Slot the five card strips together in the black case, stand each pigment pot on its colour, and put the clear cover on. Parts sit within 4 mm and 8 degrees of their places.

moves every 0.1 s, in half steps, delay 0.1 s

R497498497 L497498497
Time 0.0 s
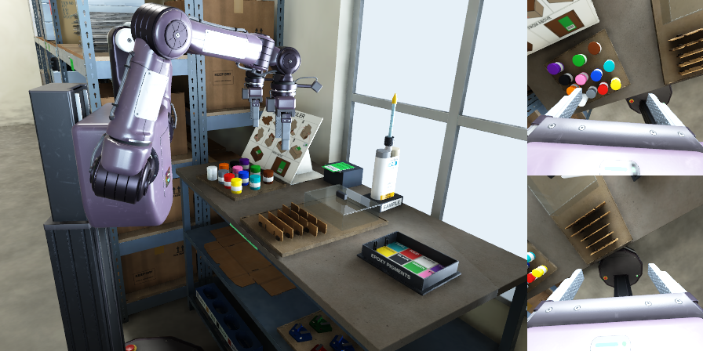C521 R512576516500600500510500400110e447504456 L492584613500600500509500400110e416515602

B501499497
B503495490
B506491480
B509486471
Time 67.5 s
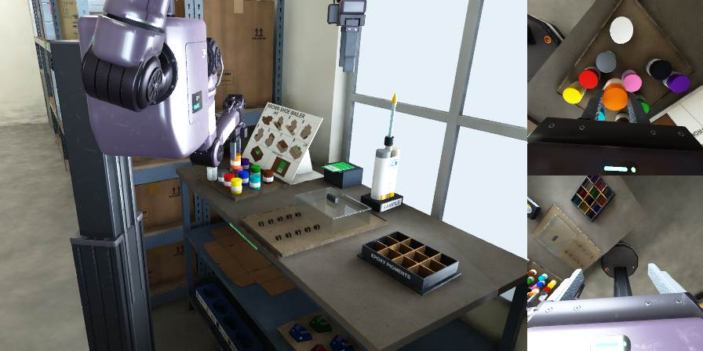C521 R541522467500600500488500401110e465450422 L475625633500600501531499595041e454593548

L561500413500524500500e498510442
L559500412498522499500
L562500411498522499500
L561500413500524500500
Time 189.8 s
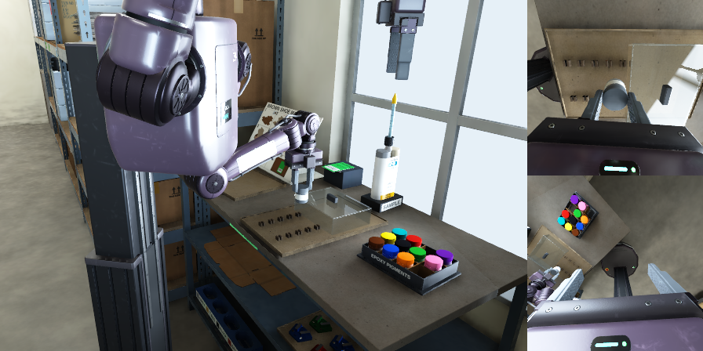C521 R558522438500600500483500401110e480450397 L533624545500600500591500540041e461594495

L564498418500518500500
L564498418498518499500
L564500418498518499500
L564498418500518497500
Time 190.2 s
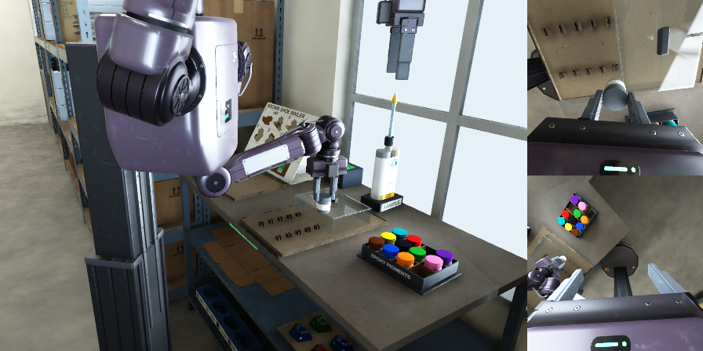C521 R558522438500600500483500401110e480450397 L548624526500600500596500526041e464595499

L563498417501520498500
L564498418500520500500
L564498418498518499500
L564498418498518499500
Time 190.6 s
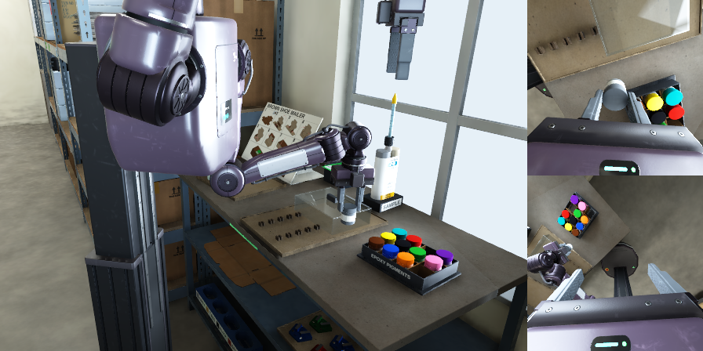C521 R558522438500600500483500401110e480450397 L563624508500600500599500512041e474596503

L564498418500520500500
L563496417500520500500
L563496417498518499500
L563498417498518499500
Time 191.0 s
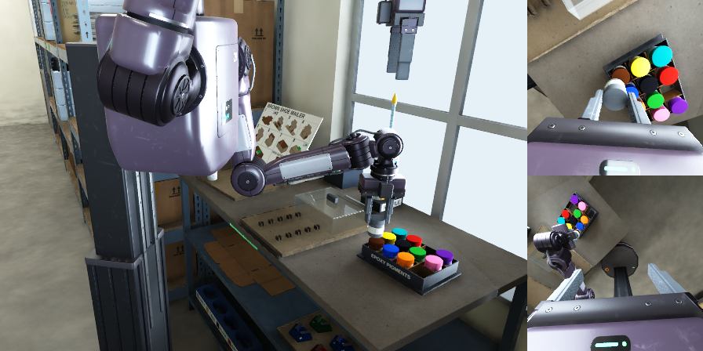C521 R558522438500600500483500401110e480450397 L578624490499600501600501497041e489594501

L563498417500520497500
L563500417500520497500
L559504422498516499500
L545512439498510499500
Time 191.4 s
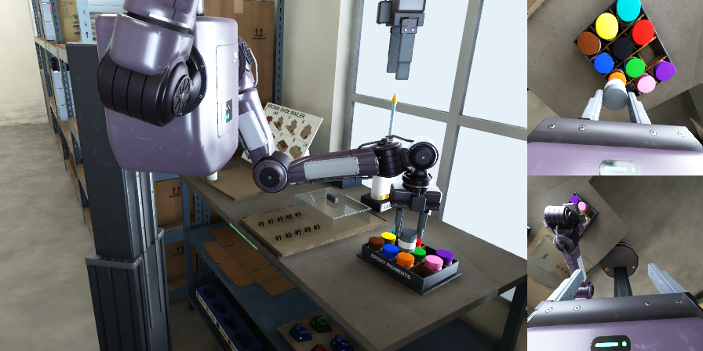C521 R558522438500600500483500401110e480450397 L592624472500600501598500482041e504589495

L529516462
L512510482
hold
hold
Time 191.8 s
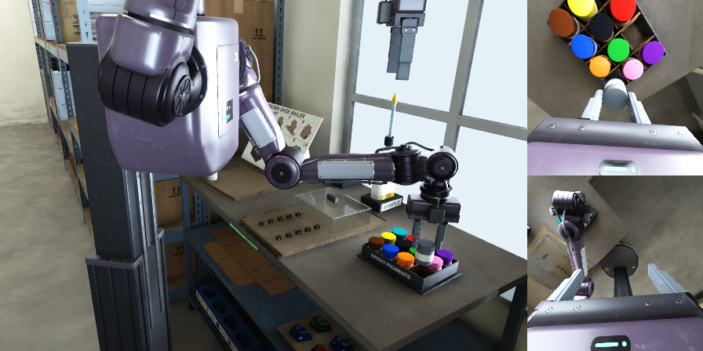C521 R558522438500600500483500401110e480450397 L598627464500600500598500480041e512585491

hold
L499518502
L500540503502500501500
L499554504
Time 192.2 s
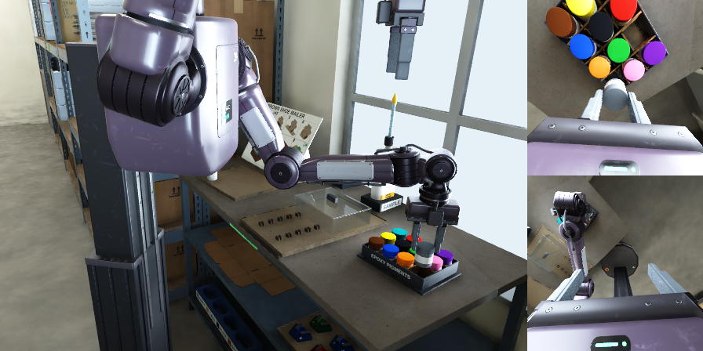C521 R558522438500600500483500401110e480450397 L598630465500600500598500480041e512585491

L499556502
L497546500
L497530500
L497516500
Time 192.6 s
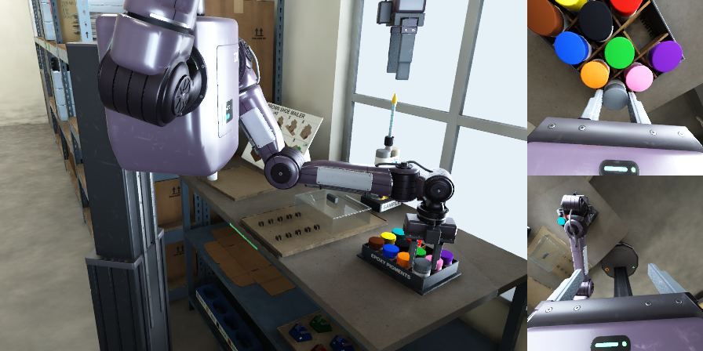C521 R558522438500600500483500401110e480450397 L599642465500600501598500480041e512585492

L498508499500500500515
L498502499
hold
hold
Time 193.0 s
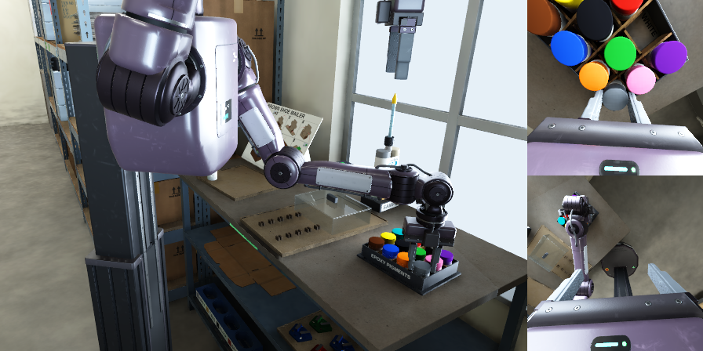C521 R557522438500600500483500401110e480450397 L598643465500600501598500480041e512585492

hold
hold
hold
hold
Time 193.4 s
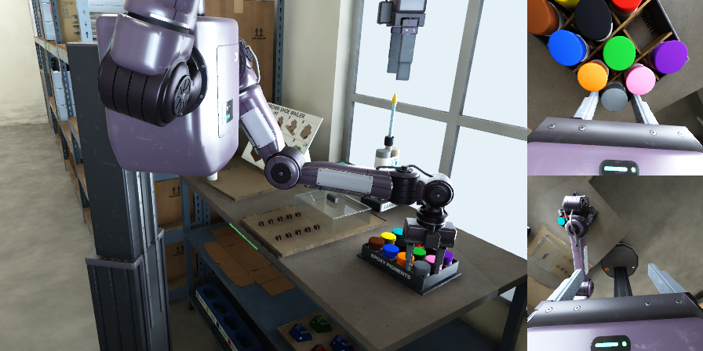C521 R558522438500600500483500401110e480450397 L599644465500600501598500480056e512585492

hold
hold
L497498500
hold
hold
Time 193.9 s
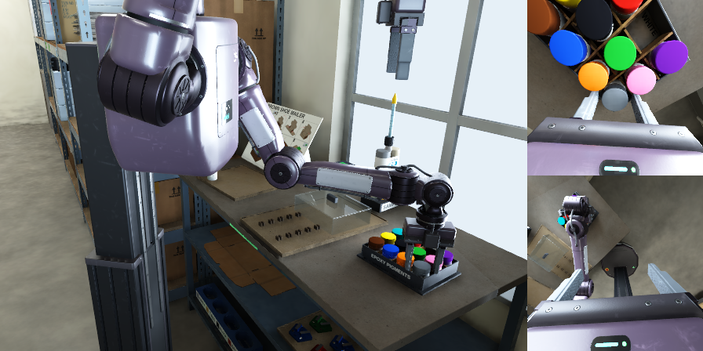C521 R558522438500600500483500401110e480450397 L598643465500600501598500480056e512585492

hold
L497476500500498500500
L495454503500496500500
L483448517500492500500
L469456534500488500500
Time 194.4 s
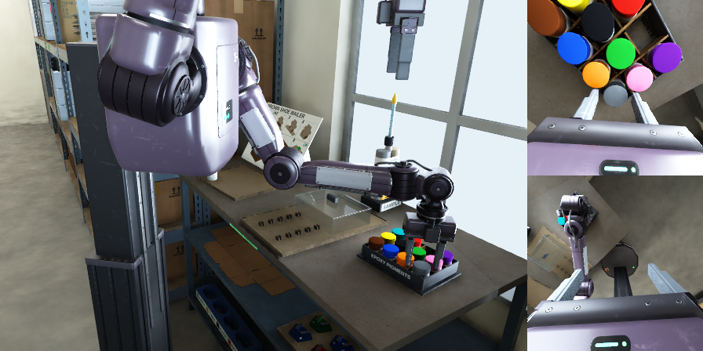C521 R558522438500600500483500401110e480450397 L598639465500600500598500481056e511585492

L452472556500486500500
L438490573500484500500
L431498581500482500500e433526525
L431500581502482501500e432522520
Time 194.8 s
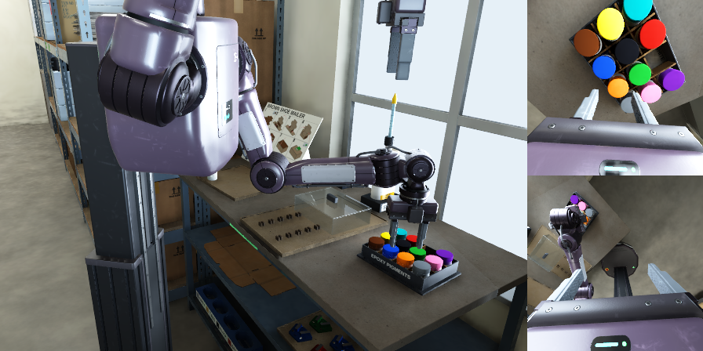C521 R558522438500600500483500401110e480450397 L588632477500600500600500492056e500591497

L431500578502482501500e435518519
L431500578500482500500
L433500579500484500500
L431500578502484501500
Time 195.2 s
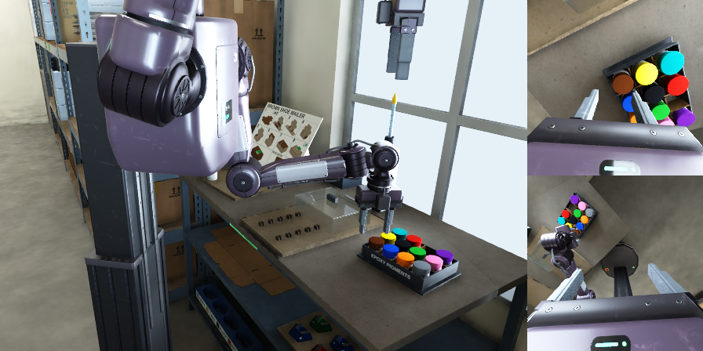C521 R558522438500600500483500401110e480450397 L573632495500600500600500506056e484595501

L431498578502482501500
L433498579500482500500
L434500578500482500500
L432500576502482501500
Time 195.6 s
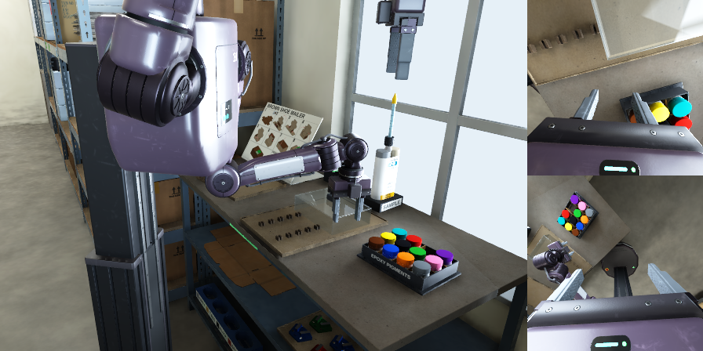C521 R558522438500600500483500401110e480450397 L558632513500600500598500519056e470596502

L432498576502482501500
L433498579500482500500
L433500579500484500500
L431500578502484501500e483494489
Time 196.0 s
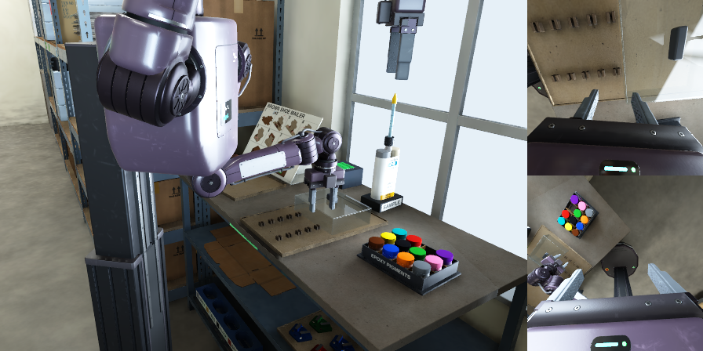C521 R558522438500600500483500401110e480450397 L543632531500600500594500533056e460594497

L431498578502482501500e485496503
L433498579502482501500e491498508
L433498579500482500500e499500507
L434498578500482500500e510502503
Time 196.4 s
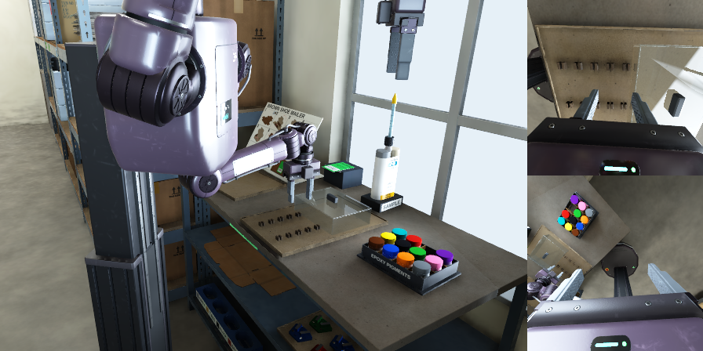C521 R558522438500600500483500401110e480450397 L528632549500600500589500545056e457593495

L434500578502482501500
L433500579502482501500
L433498579502482501500
L433498579500482500500
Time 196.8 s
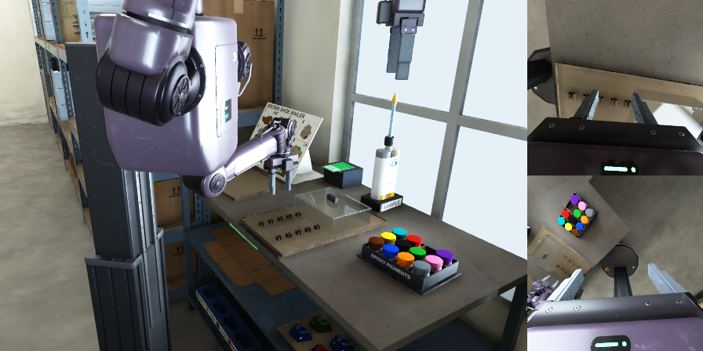C521 R558522438500600500483500401110e480450397 L513633567500600499582500557056e461594495

L433498579500484500500
L433498579502484501500e528504538
L433498579502482501500e525502546
L431498578503482500500
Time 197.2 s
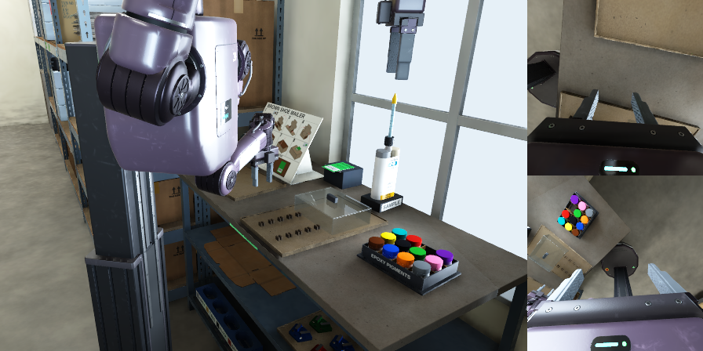C521 R558522438500600500483500401110e480450397 L498633585500600499574501568056e468595502

L431498578503482500500
L433498579500482500500
L433498579500482500500
L433498579502482501500
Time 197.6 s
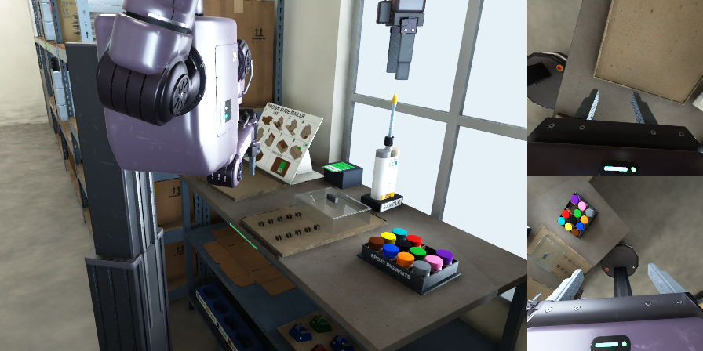C521 R558522438500600500483500401110e480450397 L483633603500600499563500577056e471595516

L433498579502482501500
L431496578502484501500
L432496576502484501500
L431498578502482501500
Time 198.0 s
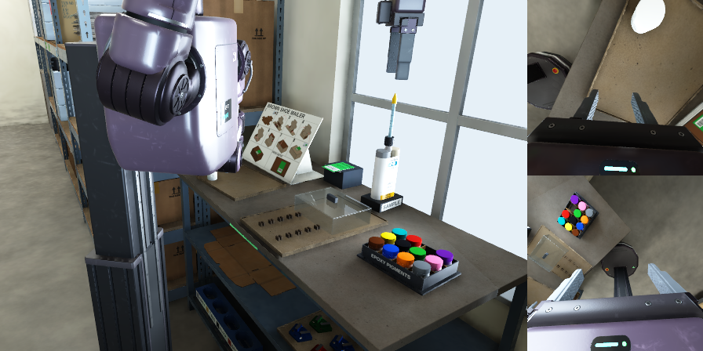C521 R558522438500600500483500401110e480450397 L468633621500600499552501585056e471590532

L430498580502482501500
L435498576502484501500
L449502559503488500500
L463508539503492500500
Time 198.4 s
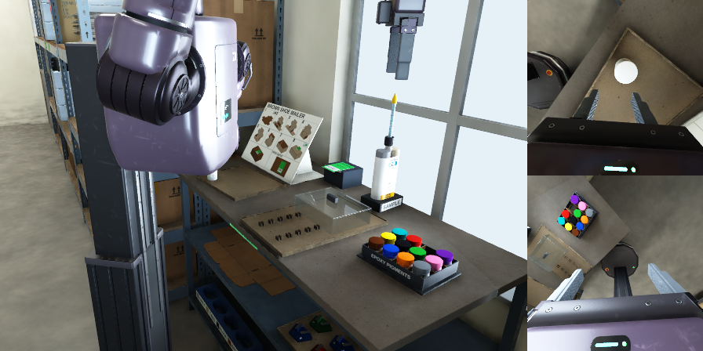C521 R558522438500600500483500401110e480450397 L453633638500600499541501591056e468578550

L479506519
hold
hold
hold
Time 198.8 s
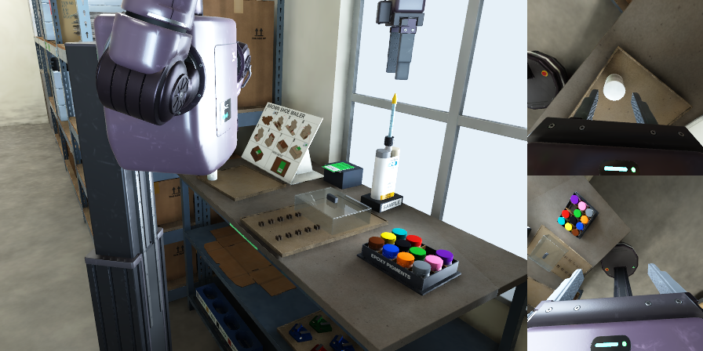C521 R558522438500600500483500401110e480450397 L448634644500600500537500593056e467573556

hold
hold
hold
L498498496
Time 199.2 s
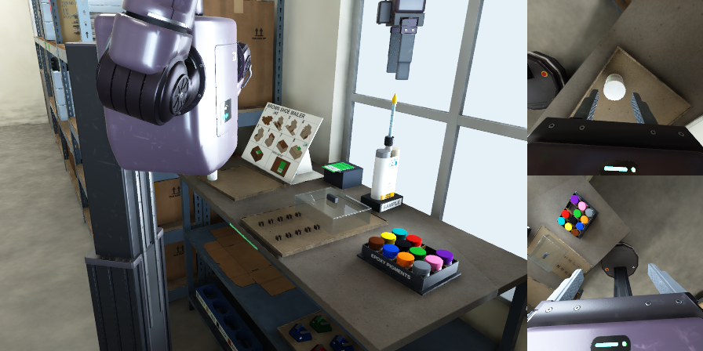C521 R558522438500600500483500401110e480450397 L448634644500600500537500593056e467573556

hold
hold
hold
L498514499
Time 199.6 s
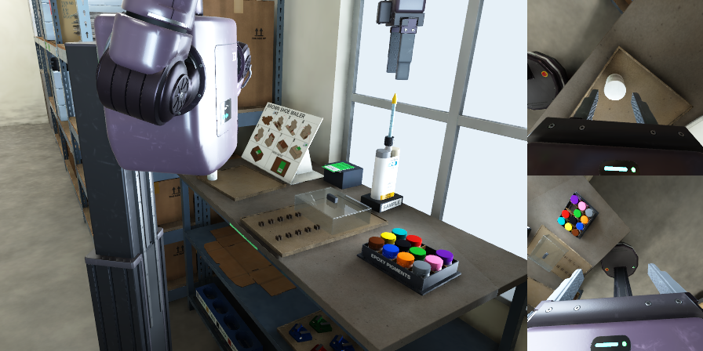C521 R558522438500600500483500401110e480450397 L448634644500600500537500593056e467573556

L498530499
L497534497
L497528497500498500478
L497518497
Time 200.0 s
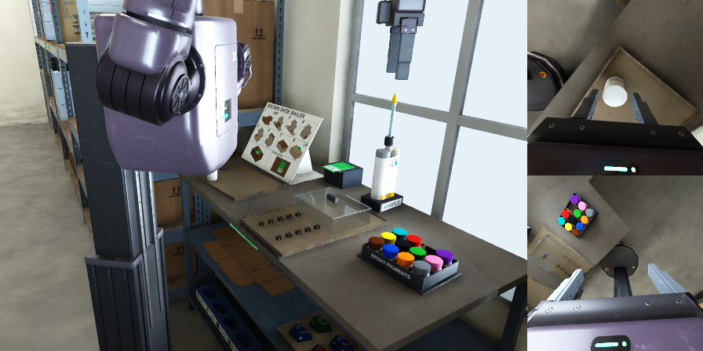C521 R558522438500600500483500401110e480450397 L448641644500600500537500593056e467572557

hold
hold
hold
hold
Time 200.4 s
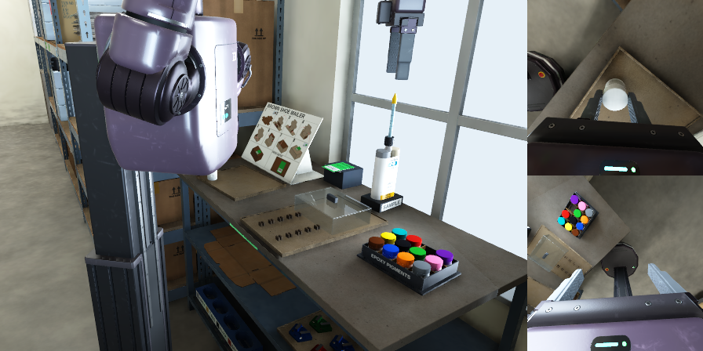C521 R558522438500600500483500401110e480450397 L448642644500600500537500593041e467572557

hold
L498498499500500500492
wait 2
L500488497500502500490
L501472496500504500500
L507448488500508500500
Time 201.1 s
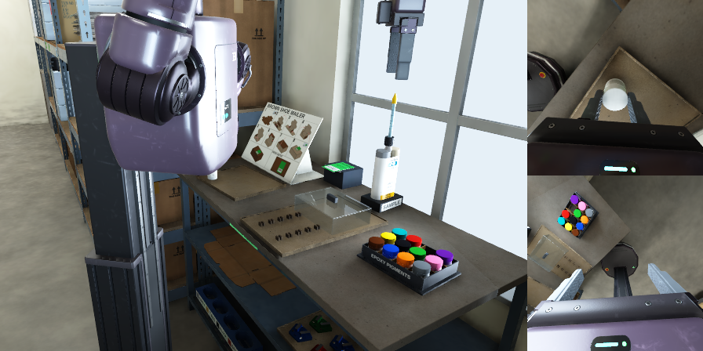C521 R558522438500600500483500401110e480450397 L448641644500600500538500593041e467572557

L519430474500512500500
L541432456500516500500
L559448437500518500500
L571468426498520499500
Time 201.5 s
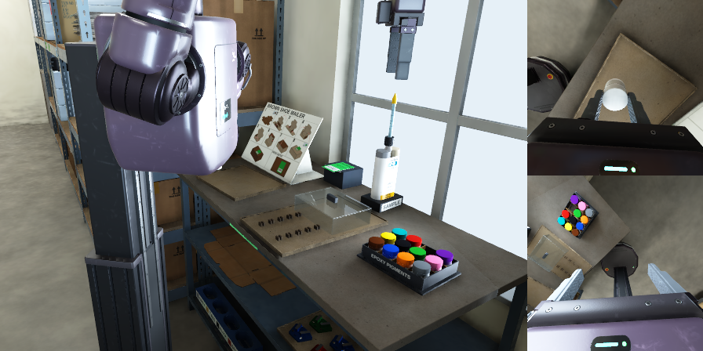C521 R558522438500600500483500401110e480450397 L455627637499600501547500588041e468579550

L575482424498520499500
L578492424498518499500
L576498423498518499500
L576500423498520499500
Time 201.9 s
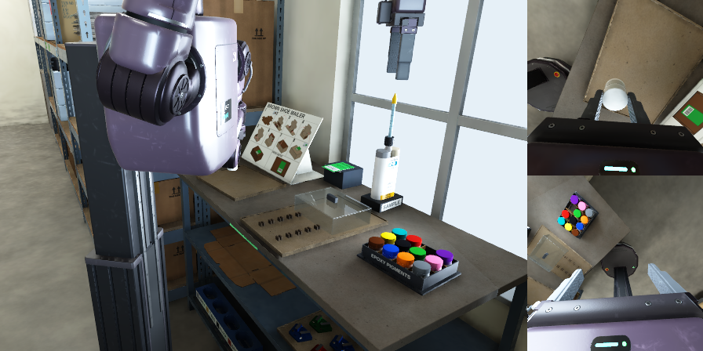C521 R558522438500600500483500401110e480450397 L473623620499600501559500580041e470588535

L576500423498520499500
L576500423498518499500
L576500423498518499500e506514445
L575500424500518500500e505512450
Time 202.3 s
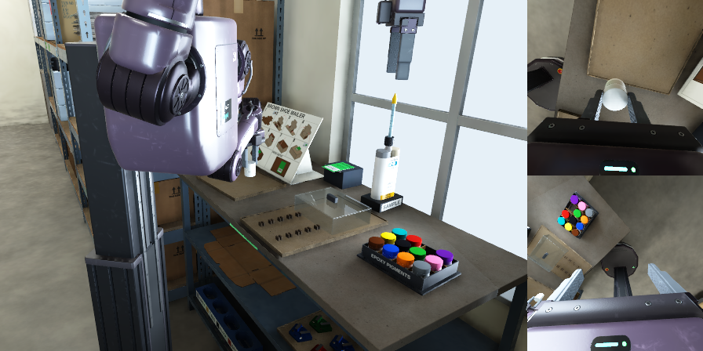C521 R558522438500600500483500401110e480450397 L490624604500600500571500571041e470593521

L575500424500520500500e499508458
L576500423498520499500
L576498423498518499500
L575498424498518499500
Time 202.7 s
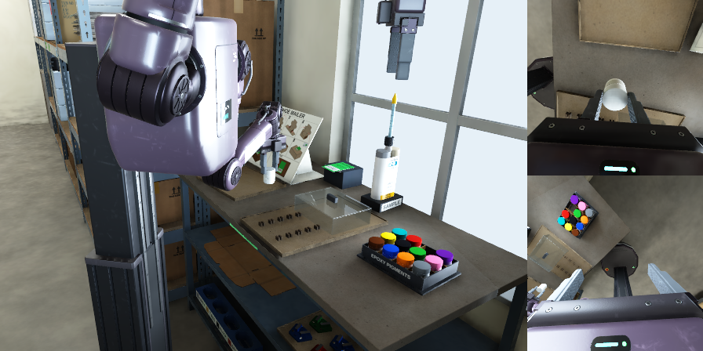C521 R558522438500600500483500401110e480450397 L508624587500600500580500559041e470595511

L574498426500518500500
L575500424500518500500
L575500424498520499500
L575498424498520499500
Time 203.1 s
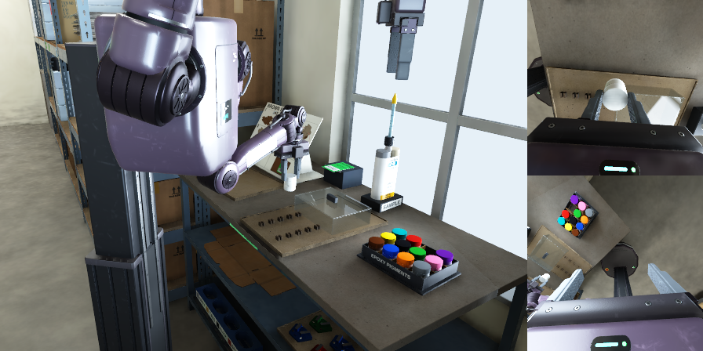C521 R558522438500600500483500401110e480450397 L526624570499600500588501547041e468595507

L575498424498518499500
L576498425501518498500
L576496425501520498500
L575496424498520499500
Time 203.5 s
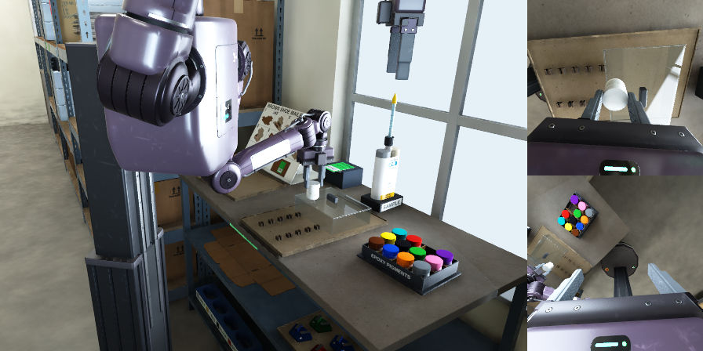C521 R558522438500600500483500401110e480450397 L543624553499600501594500534041e469595508

L576498423498518499500
L578498424498518499500
L576498425500520500500
L575498424500520500500
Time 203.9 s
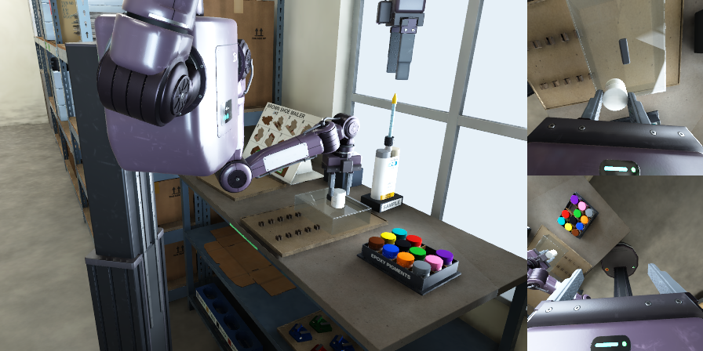C521 R558522438500600500483500401110e480450397 L561624537499600500598501519041e477595510

L575498424500518497500
L575496424500518497500
L575496424498518499500
L575496424498518499500
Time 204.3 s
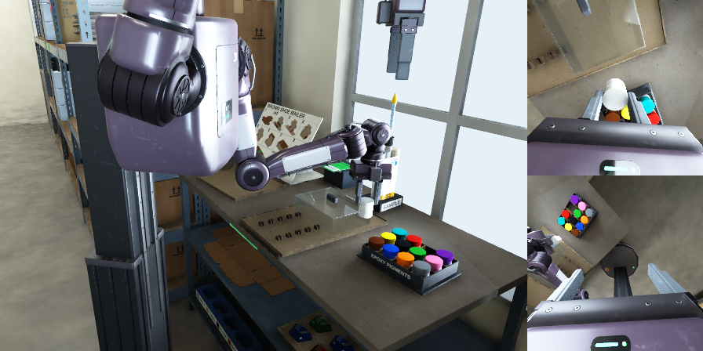C521 R558522438500600500483500401110e480450397 L578624520499600500600501505041e490594510

L575498424498520499500
L575498424500520500500
L576498423501518498500
L576498423500518497500
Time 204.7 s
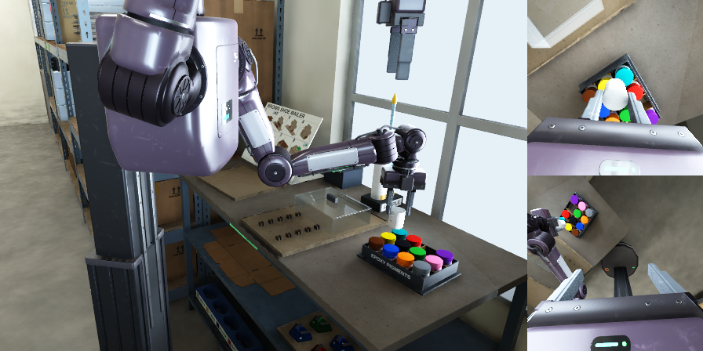C521 R558522438500600500483500401110e480450397 L596624503499600501599501490041e506589505

L571502426498518499500
L554512443498512499500
L534518461
L514510480
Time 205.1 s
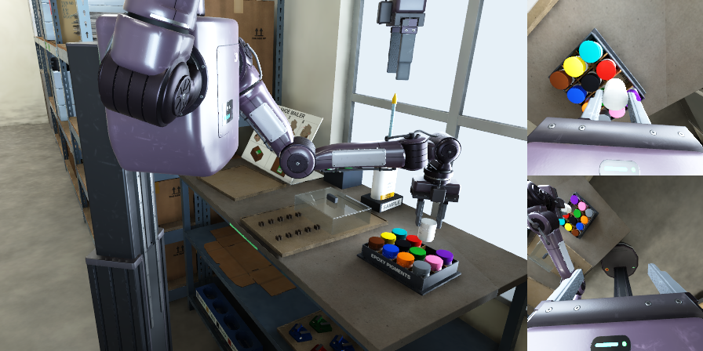C521 R558522438500600500483500401110e480450397 L611626489499600500598501479041e520580499

L502500494
hold
hold
L497518500
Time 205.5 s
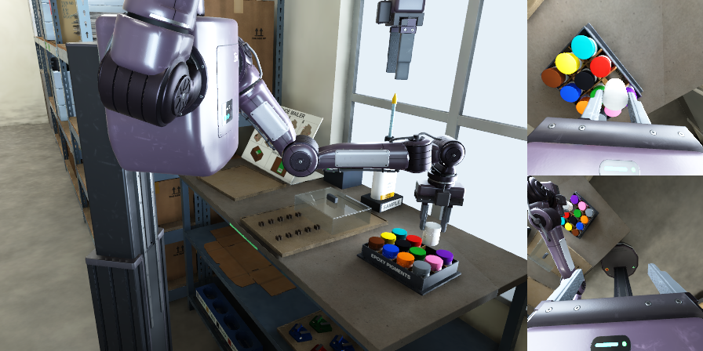C521 R558522438500600500483500401110e480450397 L612627488500600500598500480041e522579498

L499540502
L499552502
L497554500
L496544499
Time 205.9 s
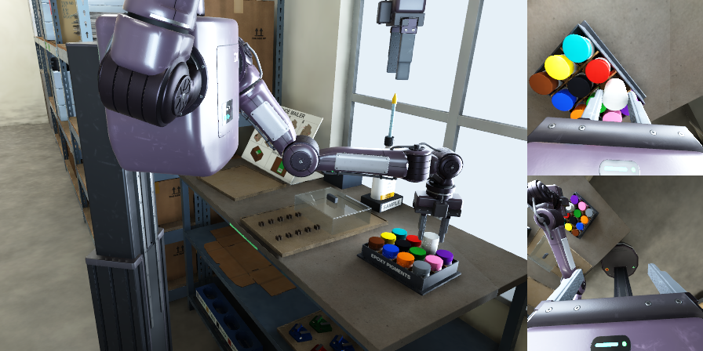C521 R558522438500600500483500401110e480450397 L612637489499600500598501480041e522579497

L497530497
L498516499
L498506499501500498515
hold
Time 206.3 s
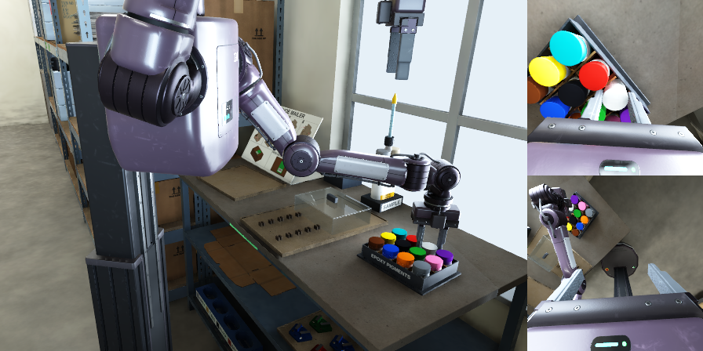C521 R558522438500600500483500401110e480450397 L612643489500600500598500480041e522579497

hold
hold
hold
L496496499
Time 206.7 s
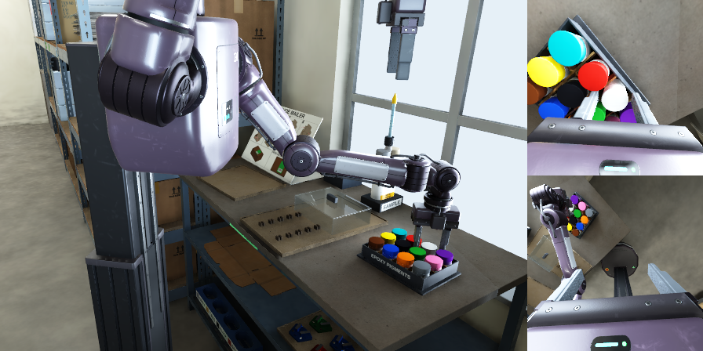C521 R558522438500600500483500401110e480450397 L612644489500600500598500480056e522579497

hold
hold
hold
hold
L498486499
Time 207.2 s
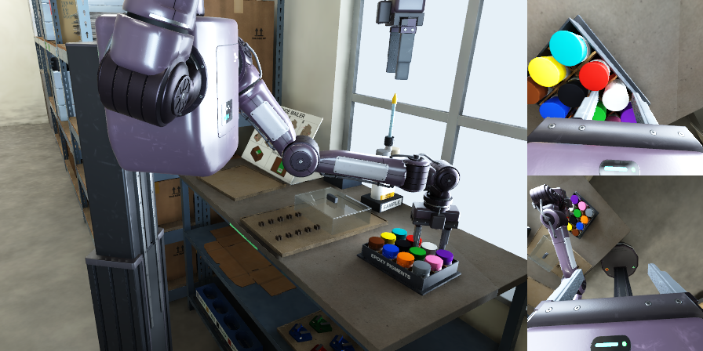C521 R558522438500600500483500401110e480450397 L612643489500600500598500480056e522579497

L497472500
L492456506500494500500
L483444515500486500480
L467442537500482500500
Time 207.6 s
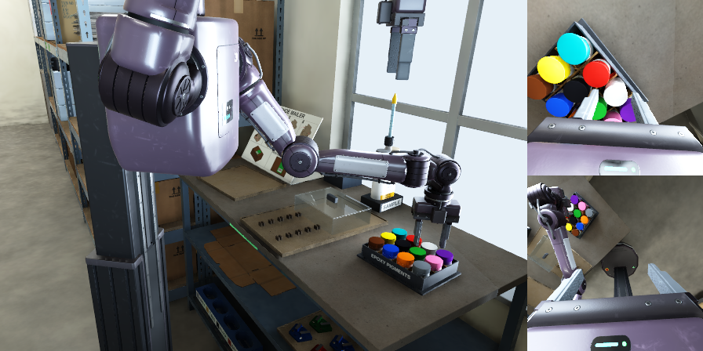C521 R558522438500600500483500401110e480450397 L612638489500600500598500481056e521580497

L450446558500478500500
L441462573500476500500
L435478579500476500500
L433490582500476503500
